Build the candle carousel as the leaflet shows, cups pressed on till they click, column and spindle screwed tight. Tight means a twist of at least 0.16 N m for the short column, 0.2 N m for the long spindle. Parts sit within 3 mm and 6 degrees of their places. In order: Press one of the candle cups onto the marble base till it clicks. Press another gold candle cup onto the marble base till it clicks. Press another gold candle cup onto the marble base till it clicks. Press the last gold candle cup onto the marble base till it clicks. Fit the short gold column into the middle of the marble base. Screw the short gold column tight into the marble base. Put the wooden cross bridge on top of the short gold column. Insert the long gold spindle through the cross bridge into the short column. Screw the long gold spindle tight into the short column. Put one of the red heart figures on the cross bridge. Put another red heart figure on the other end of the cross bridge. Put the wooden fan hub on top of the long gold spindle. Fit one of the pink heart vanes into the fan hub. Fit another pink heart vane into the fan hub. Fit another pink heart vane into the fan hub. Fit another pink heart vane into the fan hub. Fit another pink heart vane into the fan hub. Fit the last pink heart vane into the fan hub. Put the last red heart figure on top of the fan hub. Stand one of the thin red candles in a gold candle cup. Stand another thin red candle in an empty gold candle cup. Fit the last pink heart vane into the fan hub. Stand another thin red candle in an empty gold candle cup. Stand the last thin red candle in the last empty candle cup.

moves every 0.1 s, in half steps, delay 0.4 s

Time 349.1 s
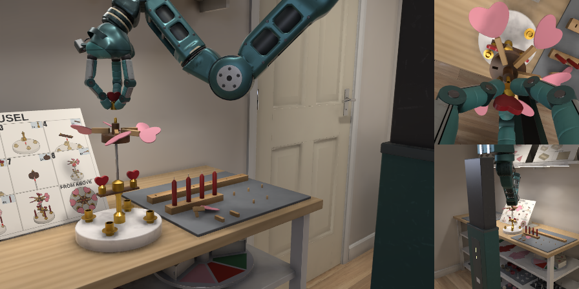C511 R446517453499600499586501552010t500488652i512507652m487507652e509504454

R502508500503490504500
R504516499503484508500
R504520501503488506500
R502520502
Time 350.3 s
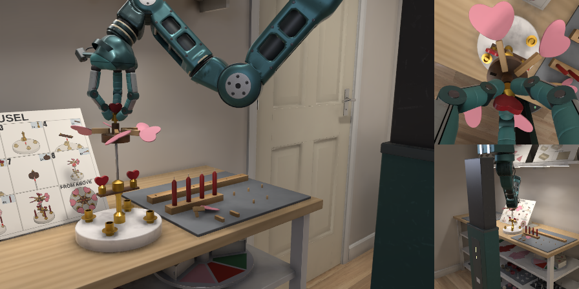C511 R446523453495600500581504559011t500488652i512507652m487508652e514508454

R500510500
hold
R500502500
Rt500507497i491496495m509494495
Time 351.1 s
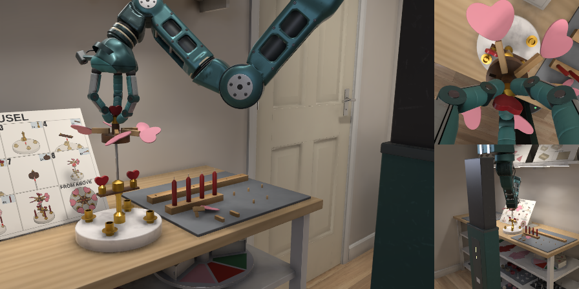C511 R446525453494600500581504559011t500488652i512507652m487508652e514508454

R500504500i490496495m511493494
Ri490496494m510493494
Ri490496495
R500504500500502500500i490496495
R500504500500506500500i490496495
R500504500500508500500i490496495
R500504500500508500500i490496495
R500504500500506500500i490496495
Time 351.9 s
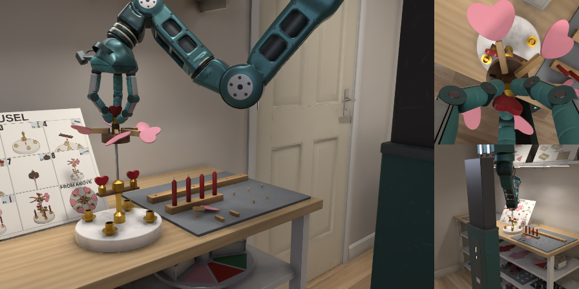C511 R446525453494600500581504559010t500489652i512507652m487507652e514509454

Ri490496495
R500502500i490496495
R500500500i490496495
Ri490496495
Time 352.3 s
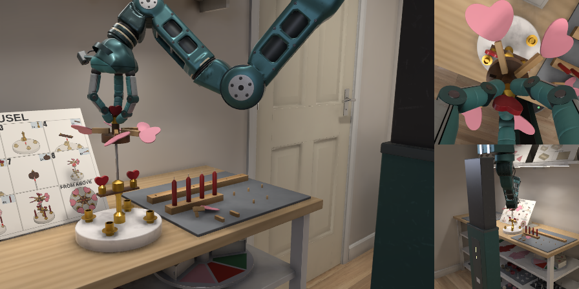C511 R446525453494600500583505555010t500489652i512507652m487507651e515509453

Ri490496495
Rt499506497i491497496m509494495
Ri491497496
Rt500505498i493498498m507495497
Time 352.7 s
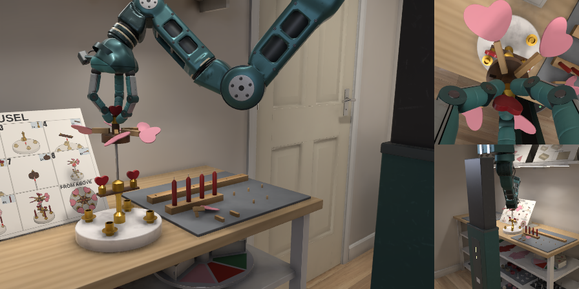C511 R446525453494600500584505554010t500489652i512507652m487507651e515509453

Ri493498497m508495496
Ri492498497m508495496
Rt499507497i490497496m510494495
R500498500t499508496i489496495m511493494
R500496500i489496495m511493494
R500496500500494500500t499506497i492498496m509494495
R500498500500488500500t499505498i493498497m508495496
R500498502500486500500i493498497m508495496
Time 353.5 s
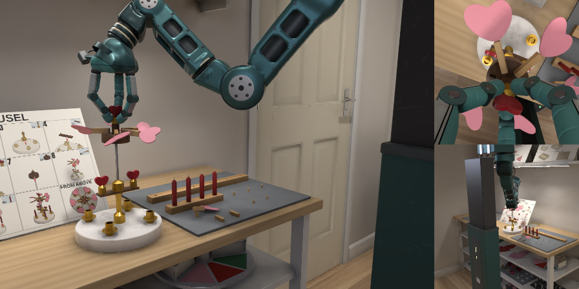C511 R446525453494600500584505554010t500488652i512507652m487507652e515509453

R500500502500488500500i493498497m508495496
R500506500i493498497m508495496
R500512500i493498497m508495496
Ri493498497m508495496
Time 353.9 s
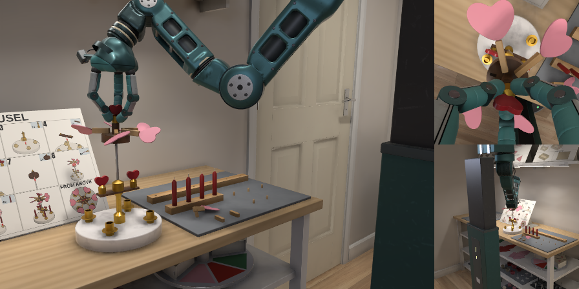C511 R446524453494600500582505557010t500488652i512507652m487507652e514509453

Rt499506497i492498496m509494495
R500506500498506498500t499507497i491497496m510494495
R500506500498512498500t499508496i489497495m511493494
R500506500500514500500t499508496i489497495m511493494
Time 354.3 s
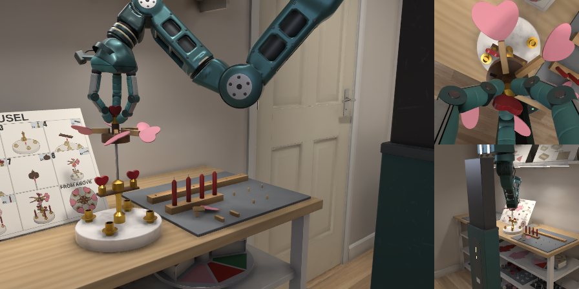C511 R446525453494600500579505562010t500488652i512507652m487507652e514508454

R500506500500512500500t499508496i489497495m510493495
R502506500500508500500t499507496i489497495
R500504500t499507496i489497495
R500502500t499507496i490497495
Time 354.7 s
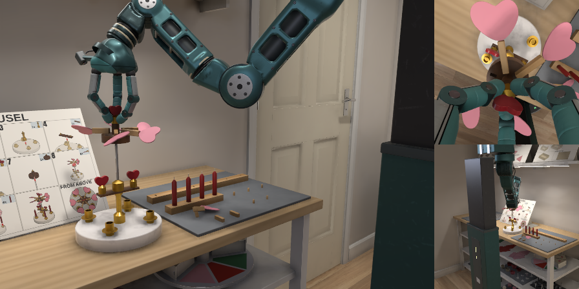C511 R446525453495600499580505560010t500488652i512507652m487507652e514508454

R500500500500500498500i490497495
Ri490497495
Rt499507497i491497496m510494495
Rt499505498i493499497m507495496
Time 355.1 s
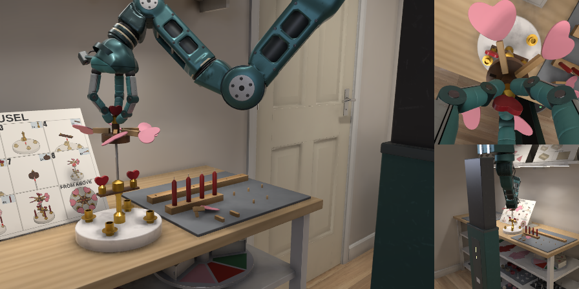C511 R446525453494600500584505554010t500489652i512507652m487507652e515509453

Rt499505498i493499497m508495496
Rt499505498i493499498m509494496
Rt500503499i496499499m505497498
Rt500501500i499500500m501499500
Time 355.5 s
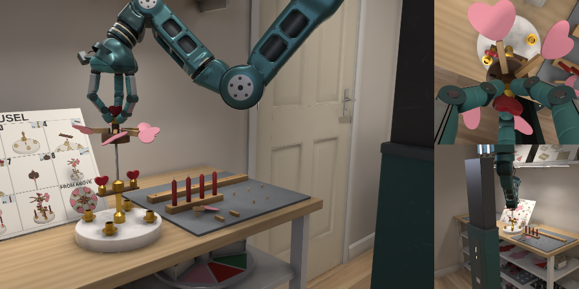C511 R446525453495600500584504554010t500488652i512507652m487507652e515509453

Rt500499500i500500499m499500500
Rt500499500i501501500m499501500
Rt500498499i502501499m498501499
Rt500497500i502501500m498501500
Rt500491500i506504500m493504500
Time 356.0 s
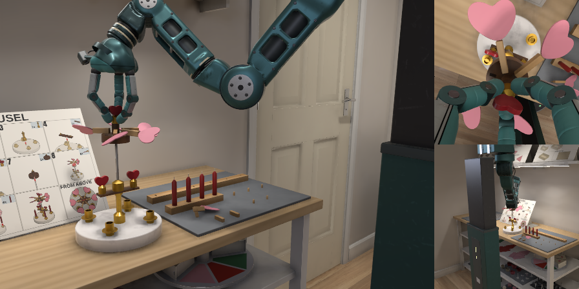C511 R446525453495600500584504554011t500488653i513507653m487508652e515509453

Rm494503500
Rt500494500m497502500
hold
hold
hold
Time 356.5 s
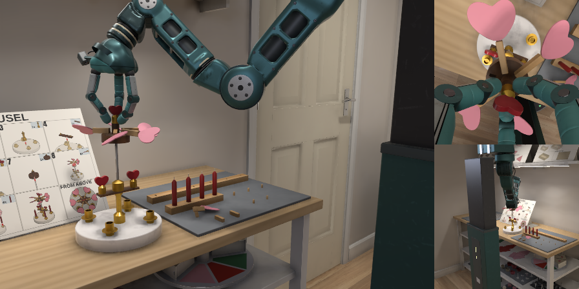C511 R446525453495600500584504554020t500483652i516509652m483510652e515509453

R500498500
hold
R500492500
R500474500
R500456500
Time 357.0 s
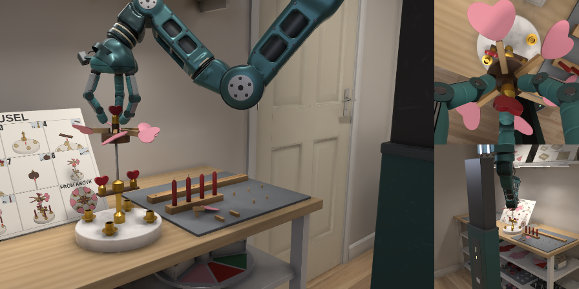C511 R446525453495600500584504554029t500477652i520511652m480512652e515509453

R500450500
R500456500
R500476500
hold
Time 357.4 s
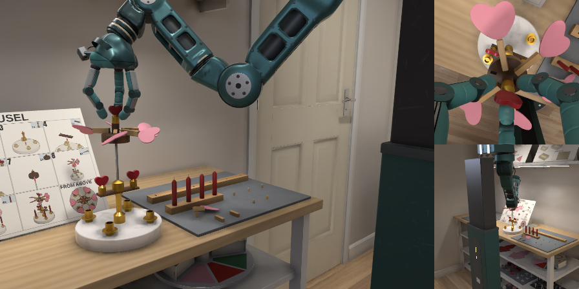C511 R446522453495600500584504554029t500477652i520511652m480512652e514508453

hold
R518492515495504509500
R536486529489508523500
R561492544483510534500
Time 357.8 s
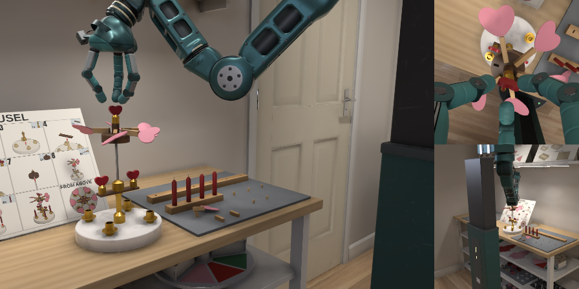C511 R446514453495600500584505554029t500477652i520511652m480512652e509504454

R580504553483510540500
R589526558486506545500
R589548558490502545500
R586566554494500546500
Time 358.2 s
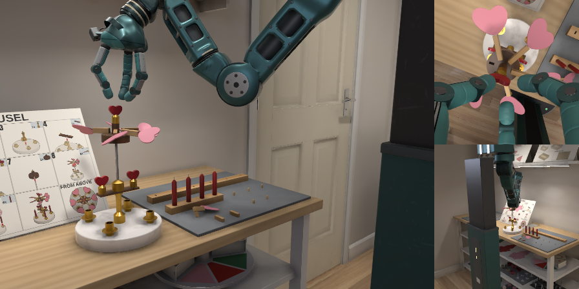C511 R450512457484599495585516550029t500477652i520511652m480512652e514507457

R582576551496500544500
R578582549498502542500
R576584549501504540500
R576586547503506539500
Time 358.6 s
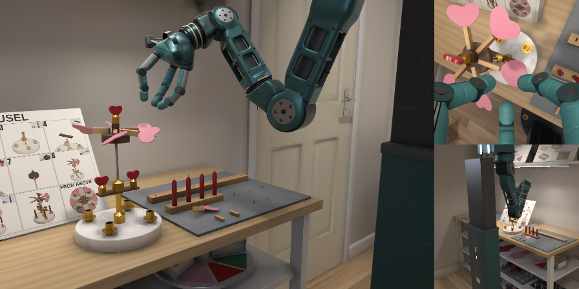C511 R468518469453587487576547544029t500477652i520511652m480512652e542522459

R577588545505508539500
R575588542507510539500
R575588542509514538500
R573590540514522532500
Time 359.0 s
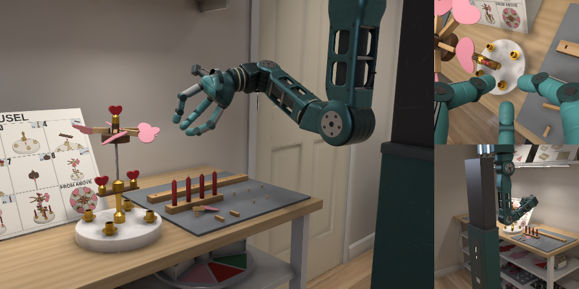C511 R484535479428568487558569542029t500477652i520511652m480512652e567526443

R570588538516530528500
R560584534515534524500
R548580533513536520500
R524566530513530512500
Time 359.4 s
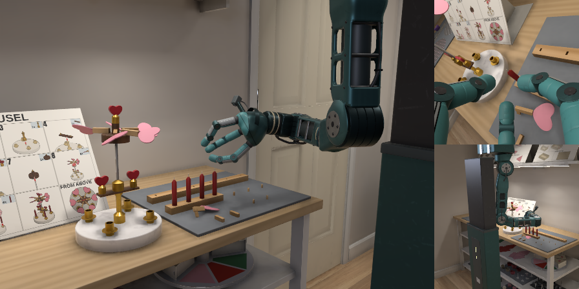C511 R497550488412548495542581541029t500477652i520511652m480512652e568526434

R504550527507522505500
R498528516504512501500
R497510506
hold
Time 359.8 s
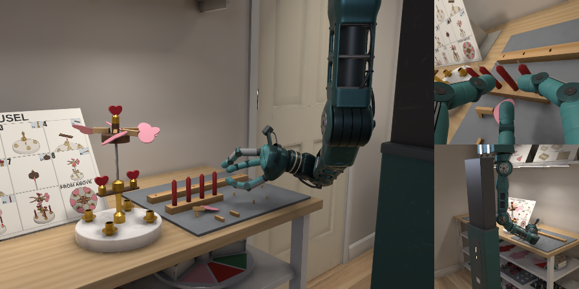C511 R511568497407526525535585540029t500477652i520511652m480512652e565526438

hold
R479506507500500500500
R458512514500498502500
R451512516
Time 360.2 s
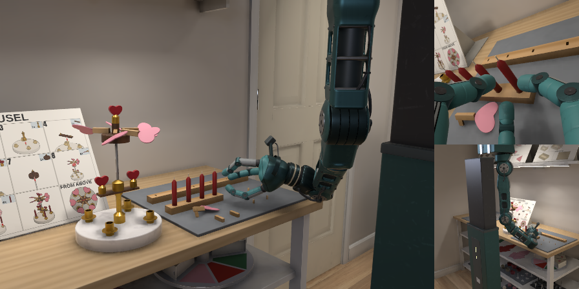C511 R510573500409524533536584540029t500477652i520511652m480512652e566526442

R460512515
R477506507
hold
R500500498
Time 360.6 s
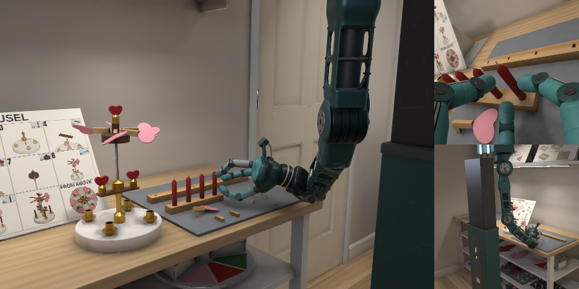C511 R506574502408523533536584541029t500477652i520511652m480512652e566526446

hold
hold
Rt500503500i498499500m502499500
Rt500505500i496498500m503498500
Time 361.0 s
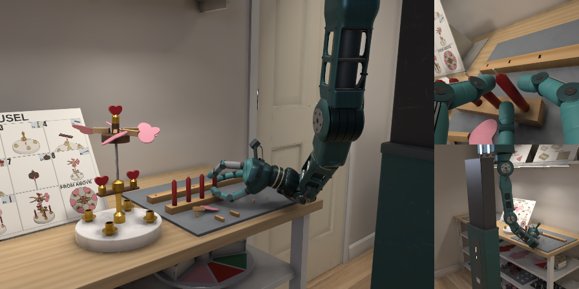C511 R501575503408523532536584541029t500477652i520511652m480512652e565526450

Rt500505500m503498500
Rt500505500i496498500m504498500
Rt500505500i496498500m504498500
Rt500505500i498499500m504498500
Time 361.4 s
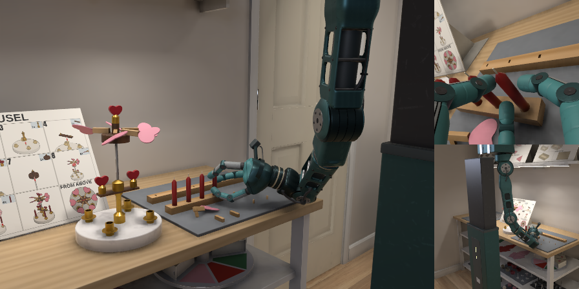C511 R501575503408523532536584540027t500478652i519511652m481511652e565526450

Rt500500499i501500500m504498501
R500500500t500502499i498499499m501500500
Rt500505498i493496497m504498498
Rt500509497i489494495m508495495
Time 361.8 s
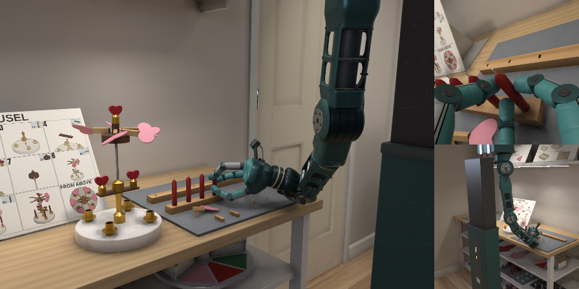C511 R501575503408523532536584541019t500483653i516509653m485509652e565526450

R500498500t500509496i487493494m510494494
R500486500
R500474500i487493494
R500466500m507496496
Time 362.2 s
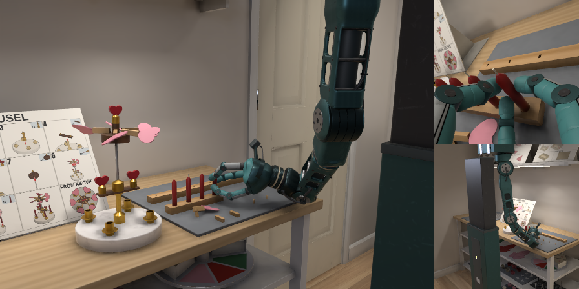C511 R501575503408523532536584541015t500486652i516509653m487508652e565526450

R500464500
R500476500
hold
hold
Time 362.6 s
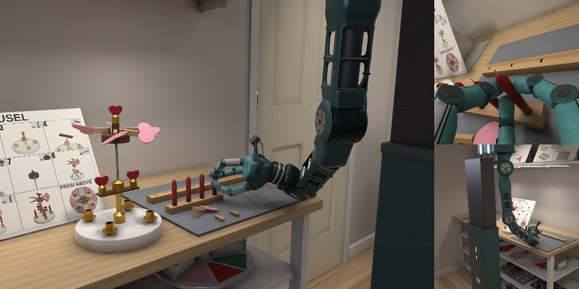C511 R501572503408524532536584541012t500488652i515509653m489506651e566526447

R500500500
R501498496m507497497
R503492480502494500500
R503486460504484503500
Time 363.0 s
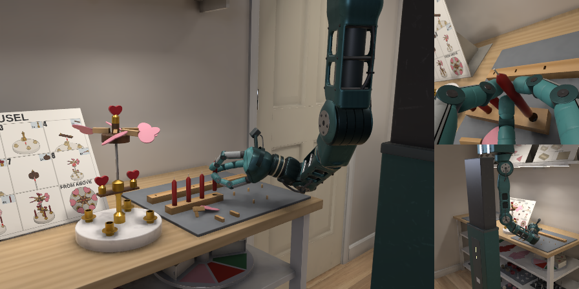C511 R501568503408524532536584540012t500488652i515509653m489506651e566526442

R494480437504474503500i487493493m507497497
R482478423504466501500i487493493m507498497
R463484412504460499500i487493493m507498497
R448486410504456499500i487493493m507498497
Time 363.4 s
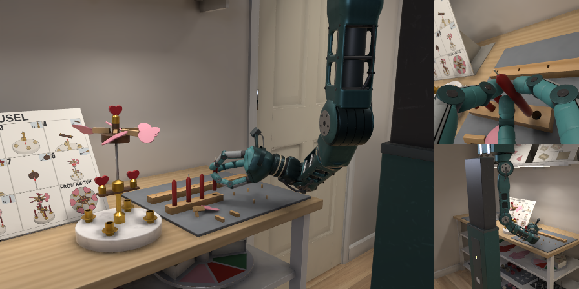C511 R501567502408523531535584541012t500488651i515509653m489507651e566526441

R437490411502456498500i487493493m507498497
R433492414500456500500i487493493m507498497
R434494422498458500500i487493493m507498497
R437496429498460498500i487493493m507498497
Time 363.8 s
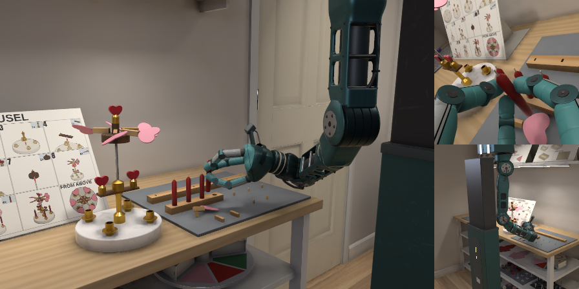C511 R496563483403523506522582552012t500488651i515509653m489507651e567526437

R447498440498466498500i486493493m507498497
R459498456498476498500i486493493m507499497
R477498477500486500500i486493493m507499497
R493498491500494500500i486493493m507499497
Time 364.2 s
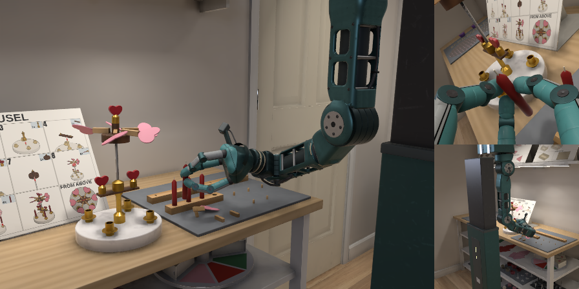C511 R484561467405523480508582556012t500488651i515509653m489507651e568526441

Ri486493493m507499497
Ri486493492m507499497
R496500499i486494492m507499497
R479502491500500498500i486494492m507499497
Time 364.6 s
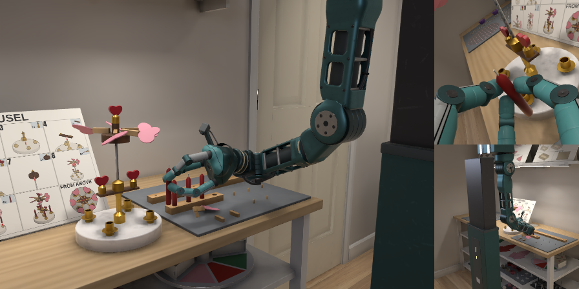C511 R476561456410525463499582557012t500488651i515509653m489507651e564526446

R462504483501500496500i486494493m507499498
R452504479499500494500i486494493m507500498
R454502482i486494493m507499497
R471500488500500498500i486494493m507499497
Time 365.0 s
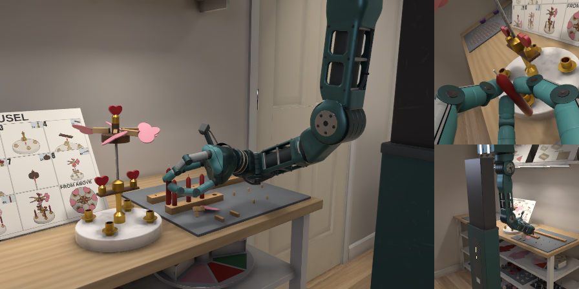C511 R475561456411525462499583556012t500488651i515509652m489507651e564526446

Ri486494493m507500497
R500500500i486494493m507500497
Ri486494493m507500497
R500500500i486494493m507500497
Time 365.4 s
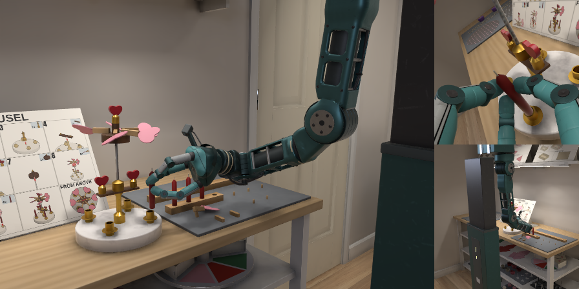C511 R466562452412527462501583556012t500488651i515509652m489507652e561526448

Ri486494493m507500497
R500506500i486494493m507500497
R500510500i485494493m507500498
R500512500i485494493m507500498
R500512500i485494493m507500498
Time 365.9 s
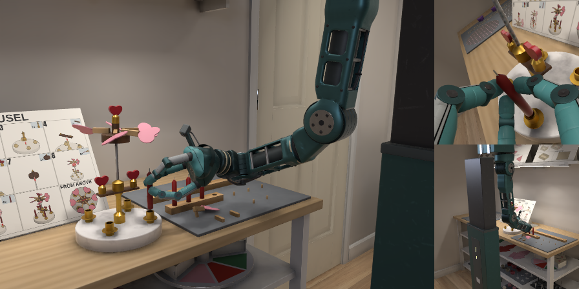C511 R465562452412528462502583556012t500488651i515509652m489507651e560526448

Ri485494493m507500497
Ri485494492m507500497
Ri485494492m507500497
Ri485494492m507500497
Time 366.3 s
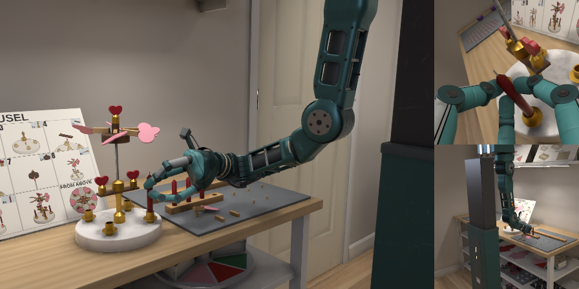C511 R465564452412528462502583556012t500488651i515509652m488507652e560526449

R500502500i485494492m507500497
R500510500i485494492m507500497
R500516500i485494492m507500497
R500512500i485494492m507500497
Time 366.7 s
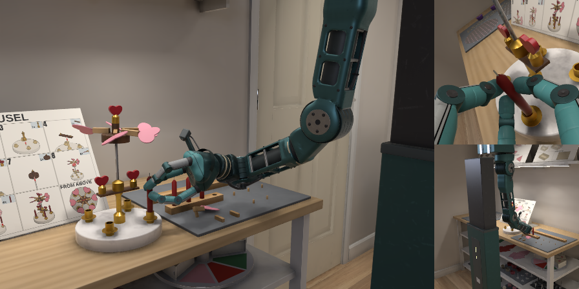C511 R465565452412528462502583556012t500488651i515509652m488507652e559526449

R500504500i485494492m507500497
Ri485494492m507499497
Ri485494492m507499497
Rt500505498i488496495m505500498
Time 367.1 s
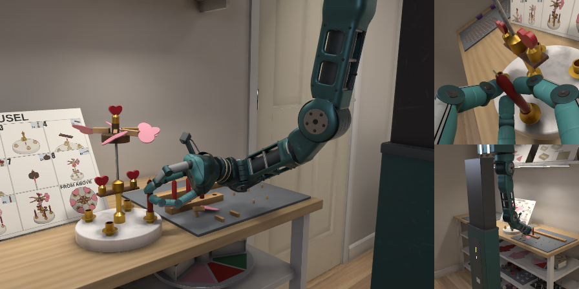C511 R465567451412528462502583556012t500488651i515509652m488507651e558526450

Rt500502499i496498498m502500499
Rt500499500i501500500m499500500
Rt500499500m499501500
Rt500498500i501500500m498501500
Rt500497500i501501499m498501500
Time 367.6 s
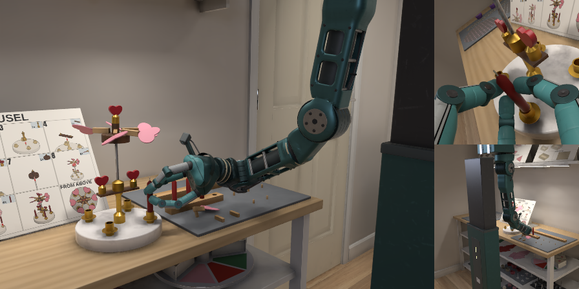C511 R465567451412528462502583556012t500488652i515509652m488507651e558526450

Rt500492500i504502499m494503500
Rt500492500i505503499m494504500
Ri503502500m495503501
Ri500500501
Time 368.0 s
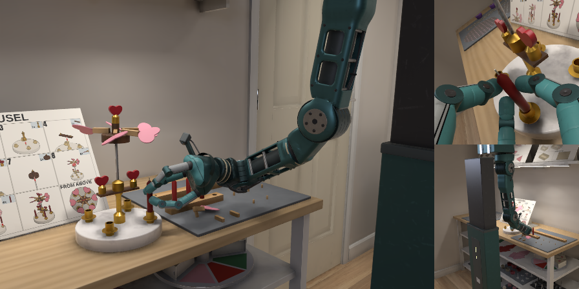C511 R465567451412528462502583556016t500486652i518510653m487508651e558526450

Rt500499501
Ri499499500
R504500503
R521500509
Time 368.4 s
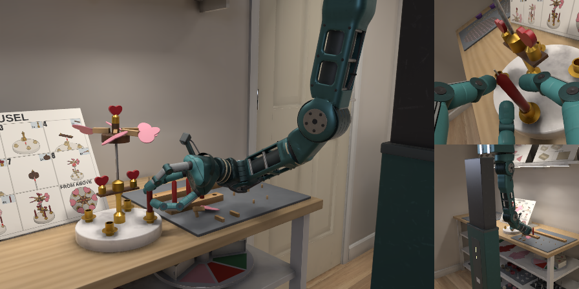C511 R465567451412528462502583556030t500478652i521512652m481511652e558526450

R540502516
R553502525506502501500
R560502534512506500500
R568502550526510500500
R574506562540512499500
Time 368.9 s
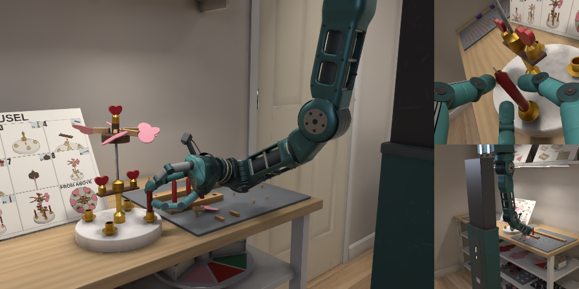C511 R467567452412528462502583556029t500477653i520512652m480511652e559526450

R575508573551514499500
R572508578557516498500
R568508582561516496500
R561508583563514494500
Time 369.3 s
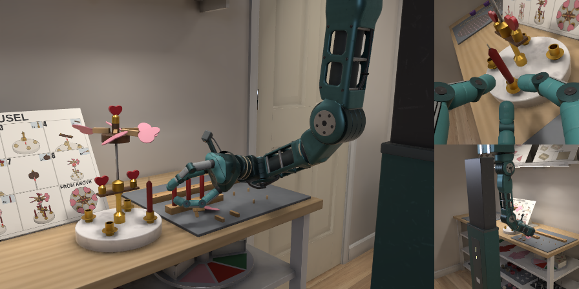C511 R478567458411530466503579561029t500477653i520512652m480511652e565526446

R553510584561510494500
R542510580557508494500
R521510567547502494500
R501510551533498494500
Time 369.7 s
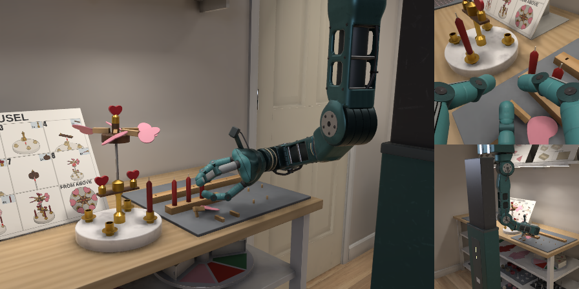C511 R495569477408539492512546588029t500477653i520512652m480511652e567526440

R494508529519496496500
hold
hold
hold
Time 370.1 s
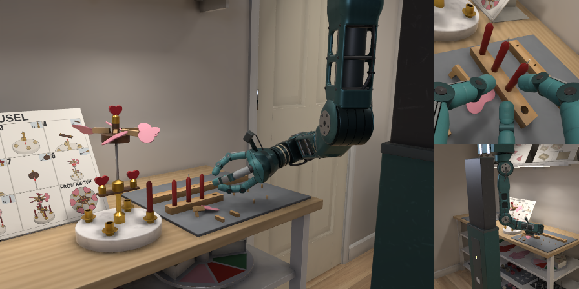C511 R503571493409540513518508598029t500477653i520512652m480511652e566526442

hold
R479506503
R458512509
R452514510
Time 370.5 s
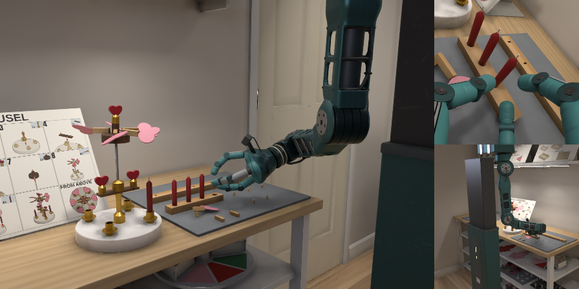C511 R502572497410540515516500599029t500477653i520512652m480511652e566526445

R458510509
R475506503
hold
hold
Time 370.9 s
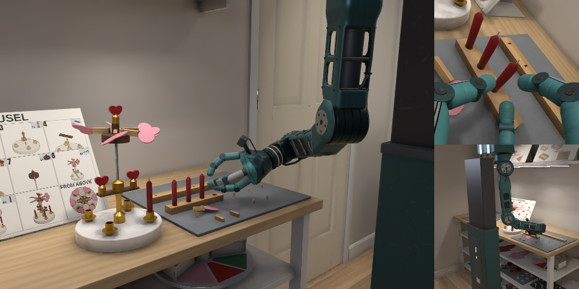C511 R498574498410541515516500599029t500477653i520512652m480511652e565526446

R502500500
Rt500503500i498499500m502499500
Rt500506500i496498500m504498500
hold
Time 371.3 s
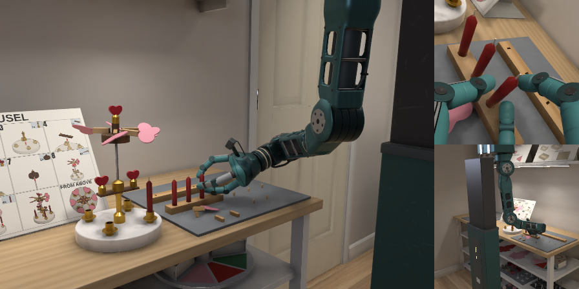C511 R492575499410541515516500599029t500477653i520512652m480511652e564526449

Rt500506500i496498500m504498500
Rt500506500i496498500m504498500
Rt500501500i496497500m504498500
Rt500503499i497498499m502499499
